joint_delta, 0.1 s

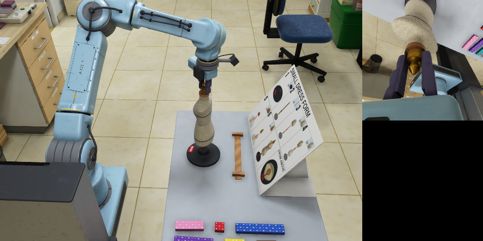R joints 3 46 -86 103 19 95 104, 326 -376 321, 1 1 -100, -79 -61 -1, 22. Torso joints 540. Base. Camera -571 -374 971, 75 7 -66, 7 -100 -3

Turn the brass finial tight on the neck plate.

R493561433510517574670478 B500500500
